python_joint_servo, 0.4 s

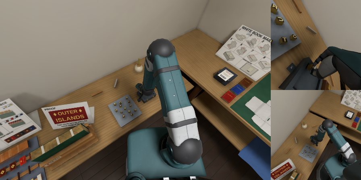R joints -12 57 120 -36 -27, 530 101 65, 14 -25 -96, 84 55 -2, 5, tips 15 33 124, 16 61 125, 6 44 65. Torso joints 785. Base. Head -2 58. Camera 9 171 923, 53 -2 -85, -3 -100 0
arm.servo_j([-0.215, 0.992, 2.092, -0.625, -0.466])
arm.gripper.move(0.005)
arm.move_thumb(0.015, 0.033, 0.124)
arm.move_index(0.016, 0.061, 0.125)
arm.move_middle(0.006, 0.044, 0.065)
torso.move(0.785)
base.move(0.000, 0.000, 0.000)
head.move(-0.034, 1.011)

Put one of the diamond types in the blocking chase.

arm.servo_j([-0.221, 1.027, 2.071, -0.644, -0.453])
arm.gripper.move(0.000)
arm.move_thumb(0.016, 0.039, 0.122)
arm.move_index(0.017, 0.054, 0.124)
arm.move_middle(0.006, 0.044, 0.064)
